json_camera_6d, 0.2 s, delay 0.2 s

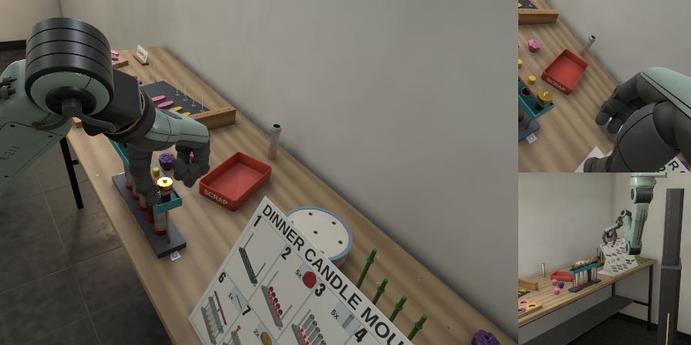R -140 18 571, -10 78 62, 58 -46 67, 45, tips 20 24 149, 31 88 150, 8 88 150, -13 48 80. Base. Camera 689, 11 -78 -61
{"arm": {"position": [-0.140, 0.018, 0.571], "rotation": [-0.806, -0.430, 0.406, 0.583, -0.462, 0.669], "gripper": 0.045, "thumb": [0.020, 0.024, 0.149], "index": [0.031, 0.088, 0.150], "middle": [0.008, 0.088, 0.150], "ring": [-0.013, 0.048, 0.080]}, "base": [0.000, 0.000, 0.000]}

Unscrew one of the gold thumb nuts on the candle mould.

{"arm": {"position": [-0.206, -0.014, 0.615], "rotation": [-0.790, -0.441, 0.425, 0.604, -0.446, 0.661], "gripper": 0.045, "thumb": [0.020, 0.024, 0.149], "index": [0.031, 0.088, 0.150], "middle": [0.008, 0.088, 0.150], "ring": [-0.013, 0.048, 0.080]}, "base": [0.000, 0.000, 0.000]}
